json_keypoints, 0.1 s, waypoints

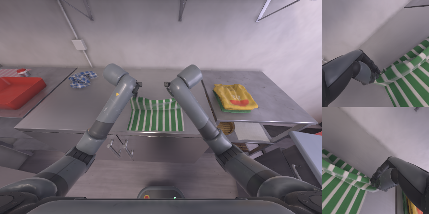R 586 -101 131, -1 -1 -100, 100 -6 -1, 0, tips 16 39 124, 23 47 123, 6 51 125, -13 48 121. L 596 154 130, 0 1 -100, -100 5 0, 0, tips 14 -42 122, 24 -51 125, 6 -55 124, -13 -48 121. Base. Head 0 49. Camera 129 0 554, 66 0 -75, 0 -100 0
{"right": {"points": [586.9, -100.3, 250.7, 576.2, -100.2, 130.7, 596.1, -101.5, 130.6], "thumb": [16.2, 38.9, 123.9], "index": [23.4, 46.6, 123.5], "middle": [5.6, 51.2, 125.3], "ring": [-12.6, 47.8, 121.3]}, "left": {"points": [596.6, 152.3, 249.7, 586.3, 154.1, 129.8, 606.3, 153.1, 129.7], "thumb": [14.2, -41.9, 122.0], "index": [23.8, -51.3, 125.2], "middle": [5.6, -55.0, 123.7], "ring": [-12.6, -47.7, 121.3]}, "base": [0.0, 0.0, 0.000], "head": [0.000, 0.849]}

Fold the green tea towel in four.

{"right": {"points": [589.9, -100.9, 253.5, 579.6, -100.8, 133.5, 599.5, -102.0, 133.4], "thumb": [21.7, 74.9, 105.1], "index": [22.4, 29.3, 114.3], "middle": [5.6, 38.6, 119.0], "ring": [-12.2, 47.8, 121.3]}, "left": {"points": [599.0, 152.6, 252.0, 589.0, 154.4, 132.0, 609.0, 153.3, 132.0], "thumb": [21.6, -71.2, 107.0], "index": [21.8, -29.0, 114.1], "middle": [5.6, -47.3, 120.1], "ring": [-12.8, -47.6, 121.3]}, "base": [0.3, 0.0, 0.000], "head": [-0.002, 0.849]}
